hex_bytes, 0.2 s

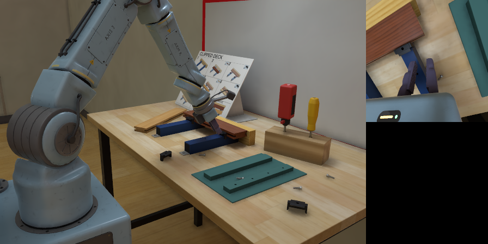R 112 354 1021, 48 86 16, 32 0 -95, 21. Base. Camera 431, 0 31 95, 100 0 0

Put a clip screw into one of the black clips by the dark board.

7C882E7E47B871B8AFB62800800800
